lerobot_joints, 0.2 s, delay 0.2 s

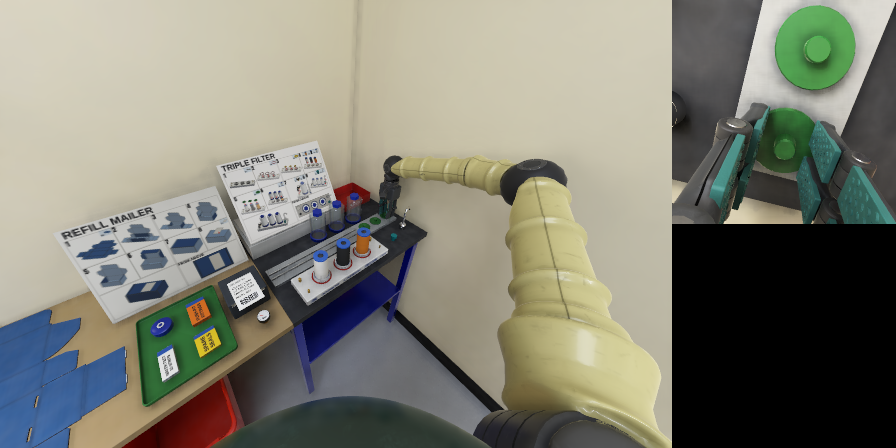R joints 102 47 57 67 107 72 -97, 896 -498 840, 0 0 -100, 93 37 0, 34. Torso joints 605. Base. Head -16 39. Camera 133 -25 1465, 75 -22 -63, -28 -96 0
{"j1.pos": 102.1, "j2.pos": 47.1, "j3.pos": 57.2, "j4.pos": 67.2, "j5.pos": 107.5, "j6.pos": 71.6, "j7.pos": -96.6, "grip.pos": 31, "t1.pos": 604.8, "forward.pos": 0.0, "left.pos": 0.0, "turn_left.pos": 0.0, "pan.pos": -16.4, "tilt.pos": 38.9}

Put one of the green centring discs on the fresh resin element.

{"j1.pos": 102.0, "j2.pos": 47.0, "j3.pos": 57.2, "j4.pos": 67.0, "j5.pos": 107.5, "j6.pos": 71.7, "j7.pos": -96.6, "grip.pos": 6, "t1.pos": 604.7, "forward.pos": 0.0, "left.pos": 0.0, "turn_left.pos": 0.0, "pan.pos": -16.4, "tilt.pos": 38.9}
